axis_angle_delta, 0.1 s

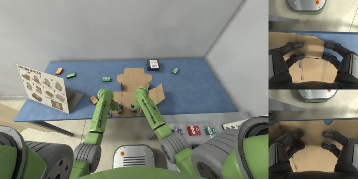R 418 -57 1, 1 0 -100, 1 100 0, 45, tips 19 -30 131, 18 30 130, -18 30 130, -18 -31 130. L 413 137 1, 0 -9 -100, 1 100 -9, 49, tips 18 34 131, 18 -31 131, -18 -31 131, -18 33 130. Base. Head -2 56. Camera 99 -1 775, 56 -2 -83, -3 -100 0

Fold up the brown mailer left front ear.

right position: -0.2 -0.1 -1.1; rotation: -0.29 0.94 -0.19 0.6; gripper: 4.9; thumb: -0.1 -0.1 0.2; index: 0.0 0.3 0.4; middle: 0.0 0.5 0.3; ring: 0.0 0.1 0.2
left position: 0.1 -0.4 -0.2; rotation: -1.00 0.02 0.00 1.0; gripper: 4.7; thumb: 0.0 -0.2 0.0; index: 0.0 0.0 0.0; middle: 0.0 0.0 0.0; ring: 0.0 -0.2 0.1
base: 0.0 0.0 0.0
